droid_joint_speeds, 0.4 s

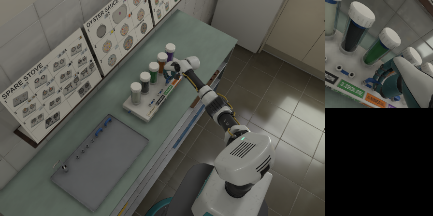R joints 32 42 50 51 -55 -26, 515 -601 95, 2 0 -100, 100 -8 2, 5, tips 15 36 124, 24 56 125, 6 57 125, -10 43 56, -22 41 51. Torso joints 452. Base. Camera 113 361 1485, 20 -47 -86, -86 -51 8

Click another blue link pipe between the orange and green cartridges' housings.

[0.02, -0.03, -0.09, 0.00, 0.05, -0.06, 1.00, 0.000, 0.000, 0.000, 0.000, 0.000, 0.000, 0.000, 0.000, 0.000, 0.000, 0.000, 0.000, 0.000, 0.000, 0.000, 0.000, 0.000, 0.000, 0.000]
